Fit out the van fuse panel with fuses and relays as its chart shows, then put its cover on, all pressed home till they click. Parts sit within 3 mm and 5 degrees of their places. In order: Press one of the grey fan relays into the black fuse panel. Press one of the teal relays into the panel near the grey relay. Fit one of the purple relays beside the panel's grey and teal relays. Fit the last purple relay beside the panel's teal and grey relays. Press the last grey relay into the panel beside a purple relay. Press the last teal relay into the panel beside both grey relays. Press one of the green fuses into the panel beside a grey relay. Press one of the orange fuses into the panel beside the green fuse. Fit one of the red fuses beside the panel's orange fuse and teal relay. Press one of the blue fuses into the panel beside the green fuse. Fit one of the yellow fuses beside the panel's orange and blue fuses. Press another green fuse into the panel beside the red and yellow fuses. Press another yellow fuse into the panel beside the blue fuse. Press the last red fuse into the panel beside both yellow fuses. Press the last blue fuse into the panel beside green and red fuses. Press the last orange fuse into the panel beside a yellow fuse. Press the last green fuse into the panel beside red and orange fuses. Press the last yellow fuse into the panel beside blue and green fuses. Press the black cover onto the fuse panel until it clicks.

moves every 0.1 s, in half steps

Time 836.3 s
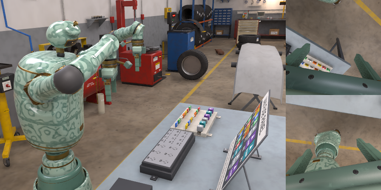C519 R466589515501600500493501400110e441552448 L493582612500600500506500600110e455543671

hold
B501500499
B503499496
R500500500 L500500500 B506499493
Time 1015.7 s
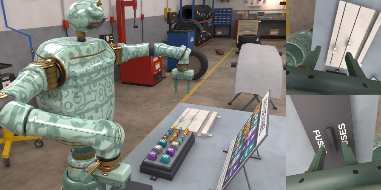C519 R477633398500600500407500538040e407561406 L553613591500600501590500457060e513559650

R502540495
R499528498
R498518501
hold
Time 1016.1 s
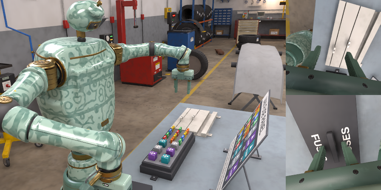C519 R477639397500600500407500537040e408563407 L554613591500600501590500457060e513559650

R500502500
hold
R500500500500500500460
hold
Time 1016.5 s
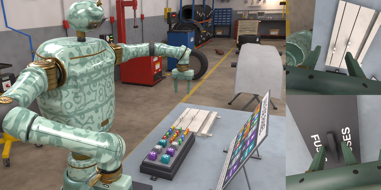C519 R477640397500600500407500537023e408563407 L554613591500600501590500457060e513559650

hold
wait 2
L500500500
R498486501
R498462501
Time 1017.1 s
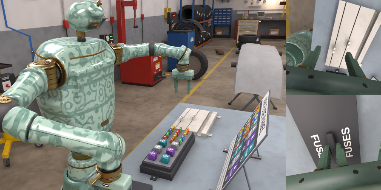C519 R477638397500600500407500537014e408563407 L554613591500600501590500457060e513559650

R501434502
R502414504
R506408513
R514412529500502500500
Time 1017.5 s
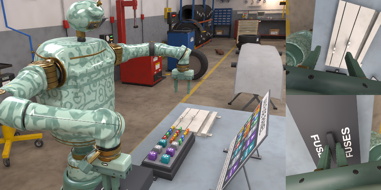C519 R478622399500600500407500538014e406558406 L554613591500600501590500457060e513559650

R527434549e522474500
R537464571e534482501
R544486585500500500500e548494503
R547494591500502500500e556498506
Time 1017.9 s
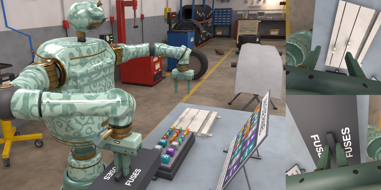C519 R486615414500600500408500539014e412555407 L554613591500600501590500457060e513560650

R545498592e557498508
R544498590
R544498590500500500500
R546496589500502500500
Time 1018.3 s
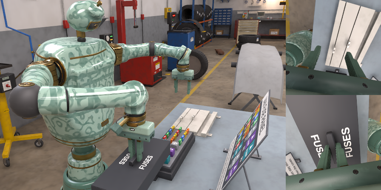C519 R495615433500600499408500540014e425554409 L554613591500600501590500457060e513560650

R546498589
R546498589
R546498589500500500500
R546496589500502500500
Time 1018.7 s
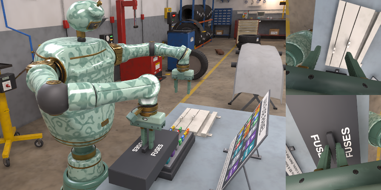C519 R505615451499600499409499541014e441555415 L554613591500600501590500457060e513559650

R546496589
R546496589
R546498589501502497500
R546498589
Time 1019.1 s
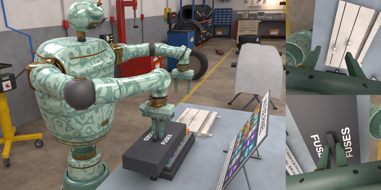C519 R515615470500600500410500543014e456556424 L554613591500600501590500457060e513559650

R544498590
R546496589500500500500
R544500585500502500500
R542504582
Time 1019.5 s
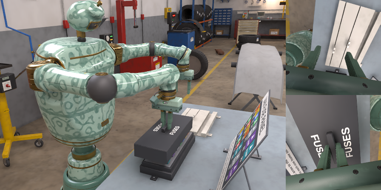C519 R524616488499600500410499544014e469556438 L554613591500600501590500457060e513559650

R534516568
R520528541
R511528517
R504514503
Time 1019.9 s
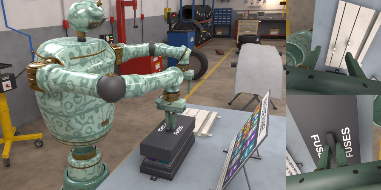C519 R529621496499600500410500544014e475559448 L554613591500600501590500457060e513560650

R500502500
hold
hold
R496504502
R497514504
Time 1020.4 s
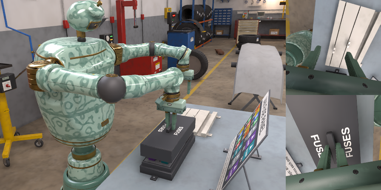C519 R529621496500600500410500544014e475560448 L554613591500600501590500457060e513559650

R497522504
R499526503499502498500e498526501
R498524501e497524499
R497520499
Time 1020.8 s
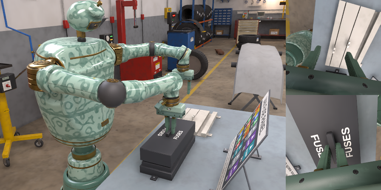C519 R528627497500600500410500544014e475565448 L554613591500600501590500457060e513560650

R497516499
R497516499500500500500
R499516503
R498516501
